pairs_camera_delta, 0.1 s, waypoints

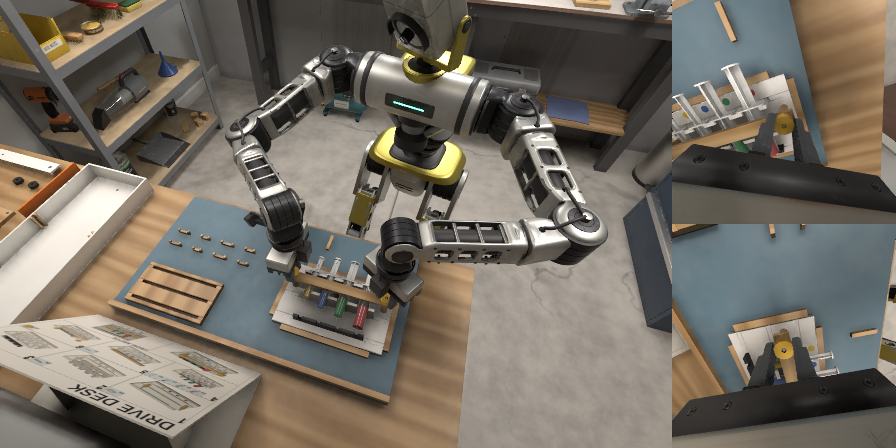R -95 104 776, 1 61 79, 30 -75 58, 24. L 107 155 734, 1 62 79, 65 60 -47, 24. Base. Camera 771, -1 -62 -79

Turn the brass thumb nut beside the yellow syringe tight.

R: position x=+0 y=+0 z=-1 rotation rx=+0.1 ry=+13.0 rz=+16.7 grip=-24 | L: position x=+0 y=+0 z=+0 rotation rx=+0.1 ry=+13.0 rz=+16.7 grip=-24 | base forward=+0 left=+0 turn_left=+0.0
